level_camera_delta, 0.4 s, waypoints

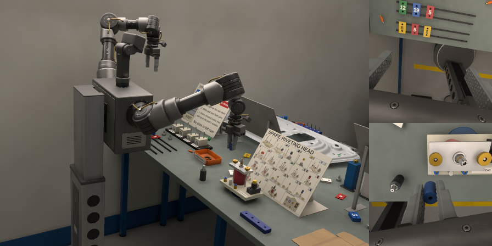R 285 746 1919, 0 100 1, 70 1 -71, 18. L -157 499 2482, 0 100 0, 48 0 -88, 110. Base. Camera 961, 2 32 95, 100 -7 0

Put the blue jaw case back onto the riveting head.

R552522466499521500482 L500500500 B500500500
